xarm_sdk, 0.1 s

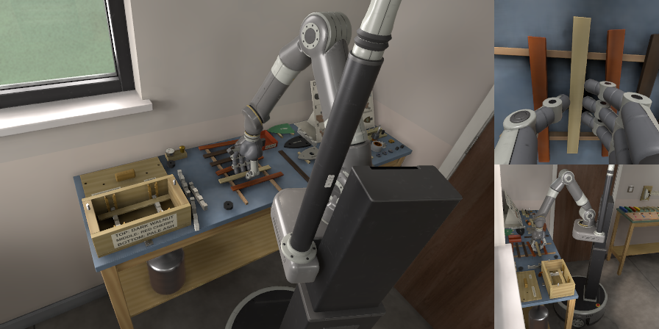R 452 204 29, 4 2 -100, 92 39 4, 19, tips 0 -23 176, 30 20 178, 0 19 179, -30 19 179. Base. Camera -500 416 866, 75 -17 -63, -13 -99 11
arm.set_servo_cartesian([452.3, 203.9, 28.7, 177.7, 0.0, 112.8])
arm.set_gripper_position(104)
arm.move_thumb(0.0, -22.9, 176.4)
arm.move_index(30.3, 20.2, 178.0)
arm.move_middle(0.0, 19.0, 179.0)
arm.move_ring(-30.3, 18.9, 178.6)
base.move(0.0, 0.0, 0.0)

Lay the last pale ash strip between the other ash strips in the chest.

arm.set_servo_cartesian([452.1, 203.9, 28.6, 177.7, -0.1, 112.8])
arm.set_gripper_position(23)
arm.move_thumb(0.0, -17.6, 174.7)
arm.move_index(30.3, 19.5, 177.9)
arm.move_middle(0.0, 15.1, 177.9)
arm.move_ring(-30.3, 16.4, 177.7)
